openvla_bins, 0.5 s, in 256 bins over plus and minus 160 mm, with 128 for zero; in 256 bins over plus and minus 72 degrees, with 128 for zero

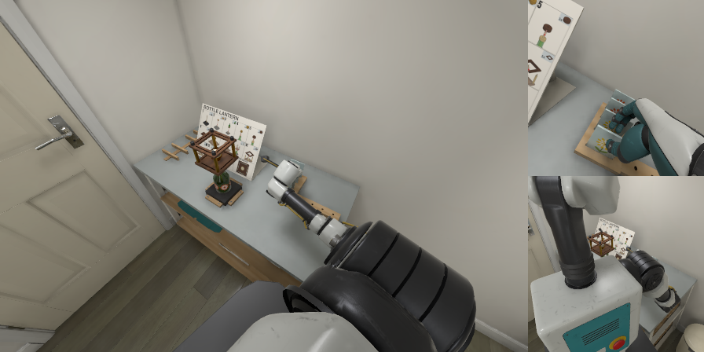R 98 9 871, -13 52 85, 53 -68 50, 18, tips 15 31 124, 24 63 125, 6 64 125, -10 40 66, -22 39 59. Base. Head -41 46. Camera 1476, 1 -68 -73

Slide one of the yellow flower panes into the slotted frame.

128 128 128 128 128 128 17 128 132 128 128 123 128 128 123 128 128 128 128 128 128 128 128 128 128 128 128
